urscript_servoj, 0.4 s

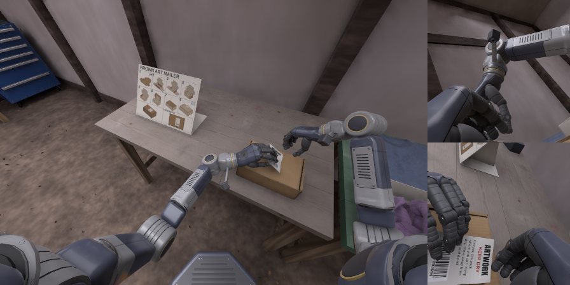R joints 61 48 -46 93 63 -93 -22, 496 -309 149, -5 9 -99, 86 51 0, 26, tips 15 27 124, 21 68 125, 4 68 125, -12 68 122, -27 70 109. L joints -22 29 -12 56 117 -59 -106, 454 -227 130, 4 -93 -38, -2 38 -93, 16, tips 15 -30 124, 21 -61 126, 3 -62 125, -12 -58 121, -28 -60 109. Torso joints 565. Base. Head 0 48. Camera 112 -2 624, 67 0 -75, 0 -100 0
servoj([1.0592, 0.8437, -0.7979, 1.6223, 1.1020, -1.6208, -0.3902]) # right
rq_move(186) # right
set_thumb([0.015, 0.027, 0.124]) # right
set_index([0.021, 0.068, 0.125]) # right
set_middle([0.004, 0.068, 0.125]) # right
set_ring([-0.012, 0.068, 0.122]) # right
set_little([-0.027, 0.070, 0.109]) # right
servoj([-0.3761, 0.5071, -0.2059, 0.9768, 2.0367, -1.0342, -1.8478]) # left
rq_move(213) # left
set_thumb([0.015, -0.030, 0.124]) # left
set_index([0.021, -0.061, 0.126]) # left
set_middle([0.003, -0.062, 0.125]) # left
set_ring([-0.012, -0.058, 0.121]) # left
set_little([-0.028, -0.060, 0.109]) # left
set_torso([0.565])
set_base([0.000, 0.000, 0.0000])
set_head([0.0004, 0.8385])

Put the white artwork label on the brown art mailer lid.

set_thumb([0.015, 0.026, 0.125]) # right
set_index([0.020, 0.067, 0.126]) # right
rq_move(175) # left
set_thumb([0.015, -0.020, 0.124]) # left
set_index([0.021, -0.065, 0.125]) # left
set_middle([0.003, -0.065, 0.125]) # left
set_ring([-0.012, -0.065, 0.122]) # left
set_little([-0.028, -0.068, 0.109]) # left
set_base([0.000, 0.000, -0.0001])
set_head([-0.0019, 0.8377])
